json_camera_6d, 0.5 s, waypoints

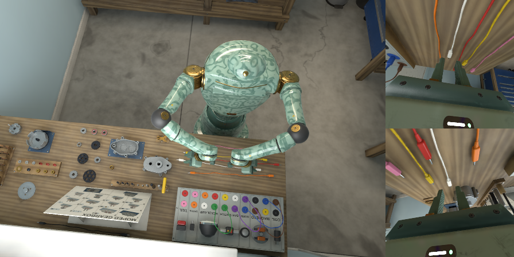R -34 166 1447, -55 23 80, -10 93 -34, 28. L 337 211 1431, 54 34 77, 13 -94 33, 26. Base. Camera 1477, 1 -34 -94
{"right": {"position": [-0.034, 0.166, 1.447], "rotation": [0.827, 0.270, 0.494, -0.101, 0.935, -0.341], "gripper": 0.028}, "left": {"position": [0.337, 0.211, 1.431], "rotation": [-0.831, 0.075, 0.551, 0.132, -0.936, 0.326], "gripper": 0.026}, "base": [0.000, 0.000, 0.000]}

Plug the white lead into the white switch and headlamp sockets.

{"right": {"position": [-0.060, 0.179, 1.489], "rotation": [0.698, 0.325, 0.637, -0.125, 0.932, -0.339], "gripper": 0.026}, "left": {"position": [0.365, 0.230, 1.474], "rotation": [-0.702, 0.143, 0.697, 0.133, -0.936, 0.325], "gripper": 0.026}, "base": [0.000, 0.000, 0.000]}
